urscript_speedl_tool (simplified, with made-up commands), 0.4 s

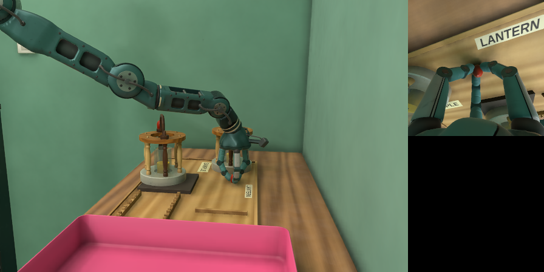R 96 361 1098, 0 100 0, -83 0 -56, 13, tips 0 -12 151, 16 9 152, -12 7 151. Base. Camera 387, 0 21 98, 100 -1 0

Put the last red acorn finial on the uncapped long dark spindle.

speedl(in_tool([0.000, -0.001, -0.033, 0.00, 0.00, 0.00]), a=5)
rq_move(255)
set_thumb([0.000, 0.000, 0.000])
set_index([0.000, 0.000, 0.000])
set_middle([0.000, 0.000, 0.000])
set_base([0.000, 0.000, 0.000])
